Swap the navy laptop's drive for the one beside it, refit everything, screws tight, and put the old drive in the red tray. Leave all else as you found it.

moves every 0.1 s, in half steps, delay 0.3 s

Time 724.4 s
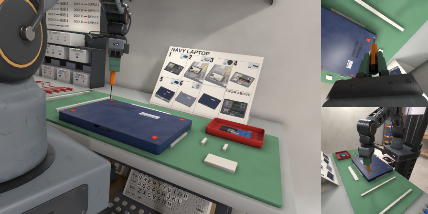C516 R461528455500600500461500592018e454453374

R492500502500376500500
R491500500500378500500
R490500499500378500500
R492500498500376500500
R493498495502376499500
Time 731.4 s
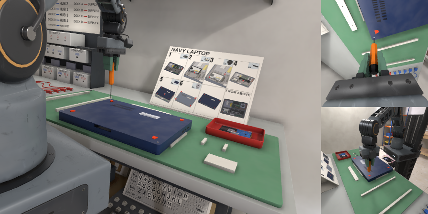C516 R457528455500600500462500407018e452453374

R503500489502376499500
R505500493500378500500
R508500493500378500500
R507500496500386500500
R505502497500426500500
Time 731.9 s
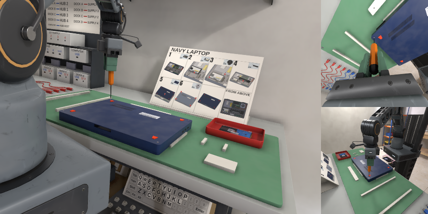C516 R457528453500600500567500425018e452451373

R502506499500480500500
R498508501500544500500
R493504504500594500500
R492506507500618500500
R493506508500624500500
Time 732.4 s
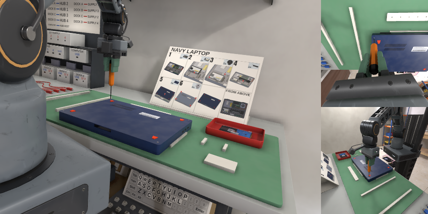C516 R458529452500600500591500458018e453451373

R496506509501624502500
R499506510501624502500
R500506509501624502500
R503506510500624500500
R505506509500626500500
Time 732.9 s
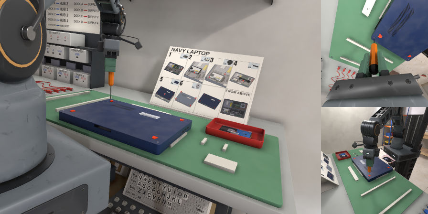C516 R457529454500600500516500401018e452452374

R507506508500626500500
R508506507500624500500
R509506504500624500500
R510506501500624500500
R509506500500624500500
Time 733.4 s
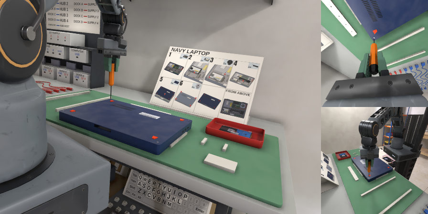C516 R458529456500600500412500452018e453454376

R511506499500626500500
R510506497500626500500
R508506493500624500500
R505506493500624500500
R504506491500624500500
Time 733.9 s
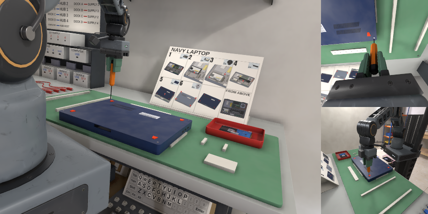C516 R460529456500600500419500559018e454454375

R502506492500624500500
R500506491498626501500
R498506492498626501500
R495506491500624500500
R493506492500624500500
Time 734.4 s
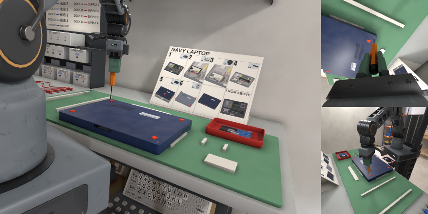C516 R461529454500600500517500599018e454453374

R492506493500626500500
R491506496498616501500
R495506498500574500500
R497506499500530500500
hold
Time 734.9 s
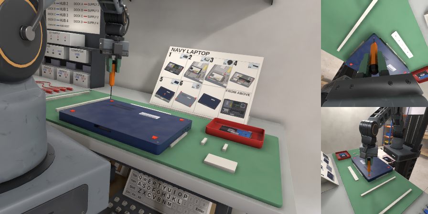C516 R460529452500600500596500529018e453451373

hold
R500500500
R500494500500492500500
R504492503500452500500
R506494503500408500500
R509500504500384500500
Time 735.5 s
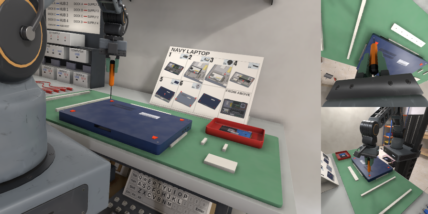C516 R459529452500600500599500517018e453451372

R507500505500380500500
R504500507500380500500
R503500510500380500500
R503500510500380500500
R500500509500380500500
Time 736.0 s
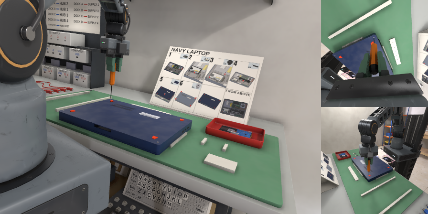C516 R461528453500600500550500587018e454452373

R498500508500378500500
R495500507500378500500
R494500506502380499500
R491500505502380499500
R490500503500380500500
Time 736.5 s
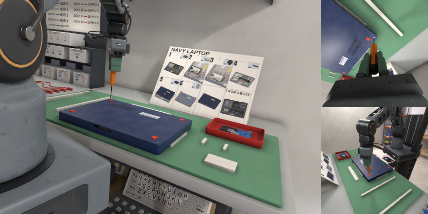C516 R461528456500600500445500584018e454454375

R492500502499380498500
R493498499500380500500
R492498498500380500500
R491500496500380500500
R493502495502386499500
